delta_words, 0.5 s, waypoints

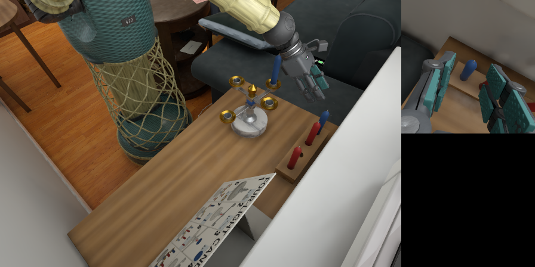R 315 542 549, 58 75 -32, -48 0 -88, 43. Base. Camera 752, -7 80 60, 100 9 0

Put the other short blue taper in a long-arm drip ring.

R right 25 down 37 near 25 cw 3 tipright 1 open 3 B500500500
